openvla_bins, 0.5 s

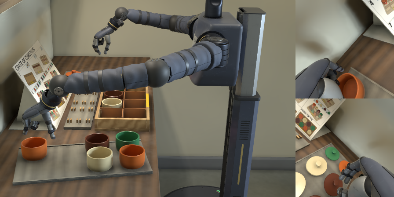R -240 -247 2264, -3 93 36, -98 4 -19, 15, tips 15 32 125, 24 61 125, 6 62 125, -10 40 66, -21 39 60. L -383 123 1501, -2 93 37, 96 11 -24, 65, tips 15 8 124, 15 -100 126, 7 -43 74, -10 -40 66, -21 -39 59. Base. Camera 762, 2 -93 -37

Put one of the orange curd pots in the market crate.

128 128 128 128 128 128 40 128 128 128 128 128 128 128 128 128 128 128 128 128 128 128 122 131 119 128 124 127 172 128 128 128 128 128 128 128 128 128 128 128 128 128 128 128 128 128 128
